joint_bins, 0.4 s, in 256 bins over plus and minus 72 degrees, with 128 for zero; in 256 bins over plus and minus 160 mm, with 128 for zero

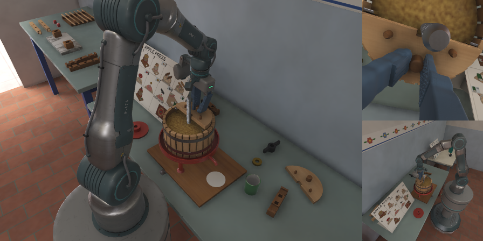R joints -21 17 113 3 53 16, 453 175 249, -6 2 -100, -7 100 2, 18. Torso joints 102. Base. Camera -48 -474 904, 41 63 -66, 83 -56 -2

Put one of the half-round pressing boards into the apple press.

127 127 133 127 119 129 0 128 128 128 128
